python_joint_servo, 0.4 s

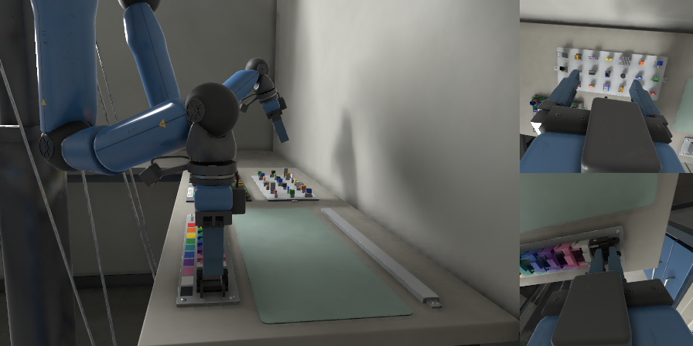R joints 32 -10 119 0 -109 -38, 325 -367 45, 0 0 -100, 11 -99 0, 12. L joints 23 8 122 0 -105 -23, 492 391 182, 39 16 -91, 3 -99 -16, 94. Torso joints 761. Base. Camera 368 -916 278, 4 98 -17, 100 -4 2
right.servo_j([0.558, -0.171, 2.076, 0.003, -1.901, -0.667])
right.gripper.move(0.012)
left.servo_j([0.403, 0.138, 2.130, 0.001, -1.834, -0.402])
left.gripper.move(0.094)
torso.move(0.761)
base.move(0.000, 0.000, 0.000)

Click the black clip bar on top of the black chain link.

right.servo_j([0.560, -0.174, 2.023, 0.003, -1.847, -0.669])
right.gripper.move(0.000)
left.servo_j([0.394, 0.140, 2.127, -0.005, -1.835, -0.398])
